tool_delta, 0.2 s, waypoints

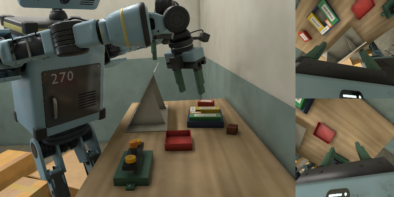R 120 155 713, 19 97 12, 64 -3 -77, 64. L 77 77 1064, -1 100 0, -88 -1 -47, 110. Base. Camera 1261, -2 24 97, 100 8 0

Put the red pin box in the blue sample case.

R500500500500500500500 L483455520501500513500 B500500500
